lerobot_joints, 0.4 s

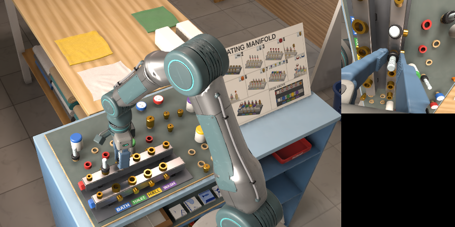R joints -16 26 118 1 36 115, 483 130 82, 0 1 -100, 99 -17 0, 25. Torso joints 214. Base. Camera -330 502 1172, 59 -40 -70, -52 -85 5
{"j1.pos": -15.7, "j2.pos": 25.7, "j3.pos": 117.6, "j4.pos": 1.2, "j5.pos": 36.3, "j6.pos": 114.6, "grip.pos": 28, "t1.pos": 213.6, "forward.pos": 0.0, "left.pos": 0.0, "turn_left.pos": 0.0}

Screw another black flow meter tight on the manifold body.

{"j1.pos": -15.1, "j2.pos": 25.2, "j3.pos": 118.5, "j4.pos": 0.5, "j5.pos": 36.5, "j6.pos": 161.8, "grip.pos": 21, "t1.pos": 213.5, "forward.pos": 0.2, "left.pos": 0.2, "turn_left.pos": 0.0}
